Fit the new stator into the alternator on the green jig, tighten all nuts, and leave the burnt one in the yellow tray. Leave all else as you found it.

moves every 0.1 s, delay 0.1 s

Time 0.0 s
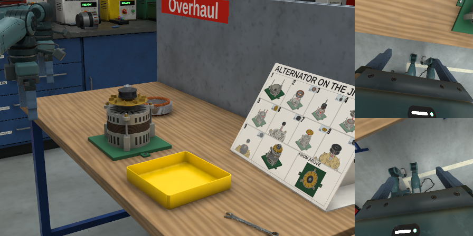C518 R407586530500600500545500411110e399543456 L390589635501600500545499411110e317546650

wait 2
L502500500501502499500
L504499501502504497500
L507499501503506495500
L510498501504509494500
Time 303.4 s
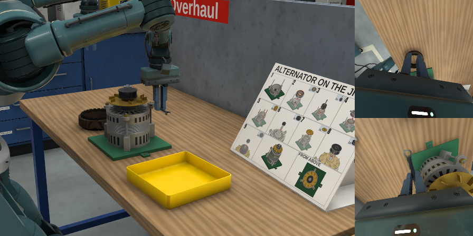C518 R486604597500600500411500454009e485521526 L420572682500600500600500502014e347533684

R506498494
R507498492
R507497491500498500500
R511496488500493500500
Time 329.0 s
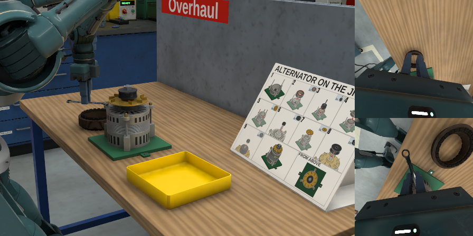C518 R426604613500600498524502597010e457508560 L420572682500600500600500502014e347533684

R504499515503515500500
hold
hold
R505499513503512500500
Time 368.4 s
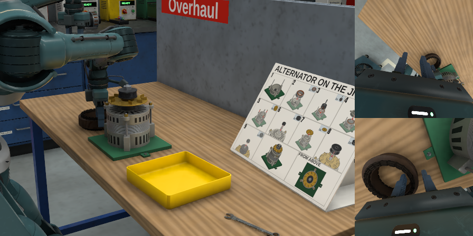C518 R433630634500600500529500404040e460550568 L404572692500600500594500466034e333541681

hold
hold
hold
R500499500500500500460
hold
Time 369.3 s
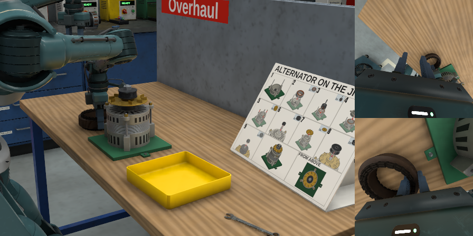C518 R432631634500600500529500404021e460550568 L404572692500600500594500466034e333541681

R501495500
R500487500
R500471500
R498453500
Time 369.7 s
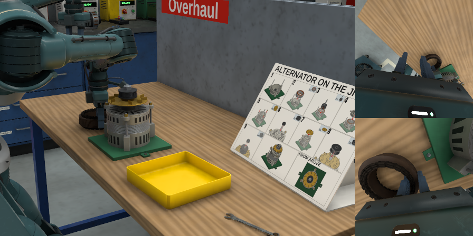C518 R433627633501600497529497404021e460548568 L404572693500600500594500465034e333541681

R500440495
R500439489
R501444483
R501448476
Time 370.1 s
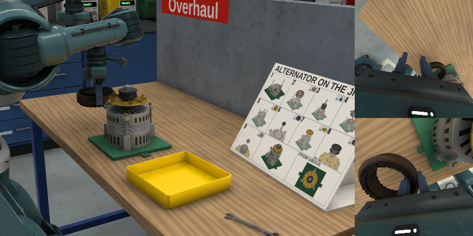C518 R433604629501600498529498404021e466534563 L404572692500600500594500465034e333541681

R501453468
R502458462
R503464456
R505470453
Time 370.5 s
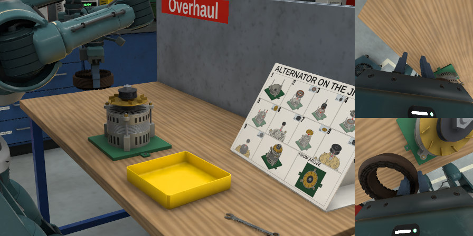C518 R434588613501600498529498404021e474523550 L404572692500600500594500466034e333541681

R507477450
R509482449
R511486448
R513490448
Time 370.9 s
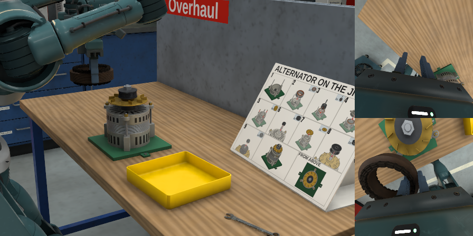C518 R438581591501600498529498404021e482518532 L404572692500600500594500465034e333541681

R516494448
R518498448
R521501450e508509436
R524503452e503511433
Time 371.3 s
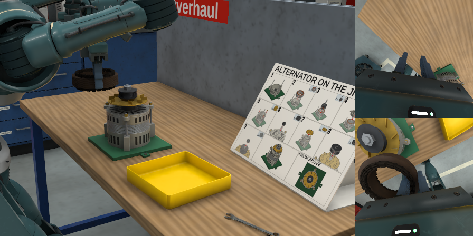C518 R445581569501600498529498404021e488521508 L404572692500600500594500465034e333541681

R527505454e498514431
R528508455e493519430
R530510458e487521433
R533511460e481521435
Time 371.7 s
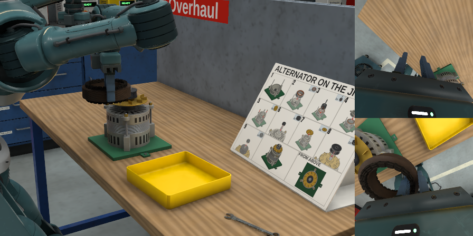C518 R458585550500600498529498404021e485528481 L404572692500600500594500465034e333541681

R535512462e476521440
R536514464e473519447
R537516466e472518453
R539516468e473516461
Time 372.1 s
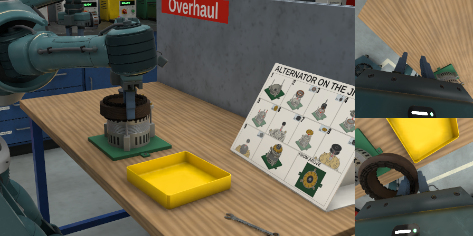C518 R473593535501600498529498404021e475536460 L404572692500600500594500465034e333541681

R540518470e476515468
R540519472e480511477
R540521473
R540523475
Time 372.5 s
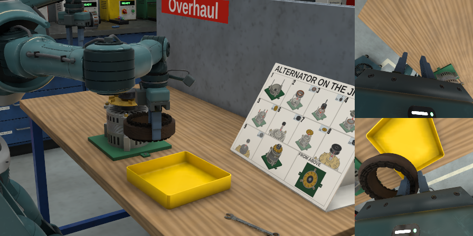C518 R490602522500600497529497404021e468541451 L404572692500600500594500465034e333541681

R538526478503500501500
R533528481
R523530486
R511531494
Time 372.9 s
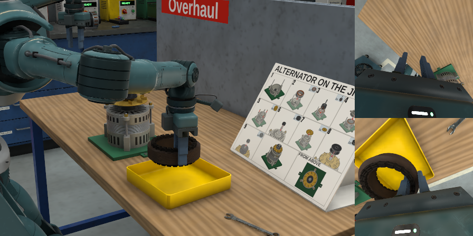C518 R504616514500600498529498404021e467544450 L404572692500600500594500465034e333541681

R503530500
R499526501
R498520501
R499512501
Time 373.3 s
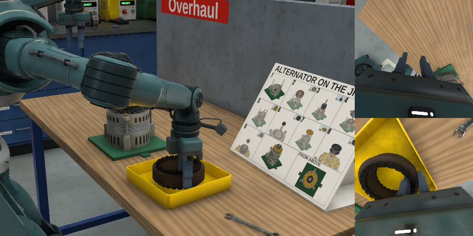C518 R505629513500600498529498404021e469547452 L404572692500600500594500466034e333541681

R499505502
hold
R499498500
hold
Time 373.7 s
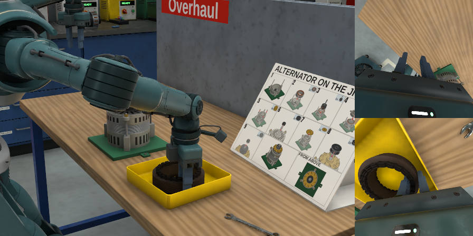C518 R505630513500600500529500404021e469547453 L404572692500600500594500465034e333541681

hold
R499501500500500500514
hold
hold
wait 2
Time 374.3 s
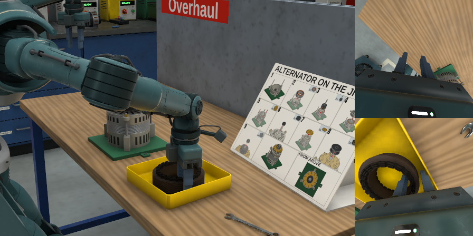C518 R505631514500600500529500404035e469547453 L404572692500600500594500465034e333541681

hold
R500495500
R500485500
R500472500e496490494
R499462499
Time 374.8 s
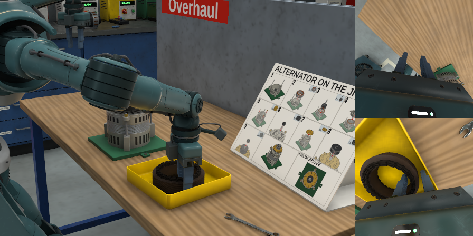C518 R504626513500600500529500404035e468545451 L404572692500600500594500466034e333541681

R498455495
R496451489
R494451482
R492453477
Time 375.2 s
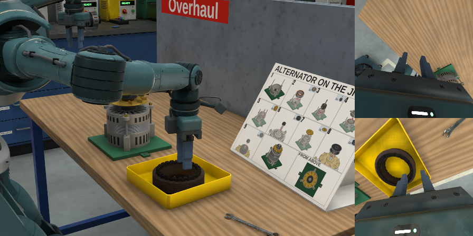C518 R503607510500600500529500404035e462542446 L404572692500600500594500465034e333541681

R491457474
R492460474
R493466479
R495475486
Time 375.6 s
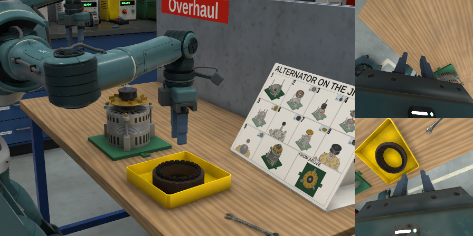C518 R500589500501600500529500404035e453543440 L404572692500600500594500466034e333541681

R497486492
hold
R500499499
hold
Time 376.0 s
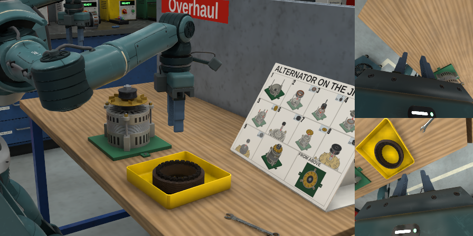C518 R499583497500600500529500404035e452543439 L404572692500600500594500466034e333541681

hold
hold
hold
hold
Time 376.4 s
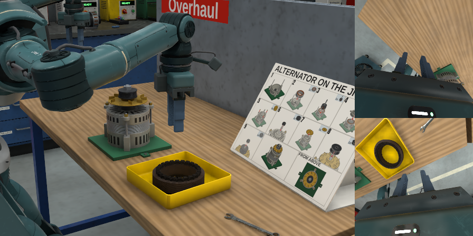C518 R499583497500600500529500404035e452543439 L404572692500600500594500466034e333541681

hold
hold
hold
hold
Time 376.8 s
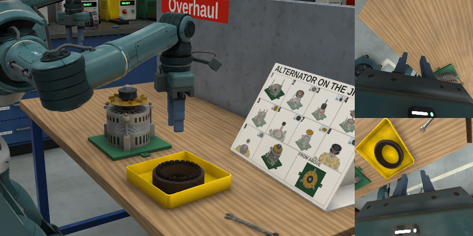C518 R499583497500600500529500404035e452543439 L404572692500600500594500466034e333541681

done
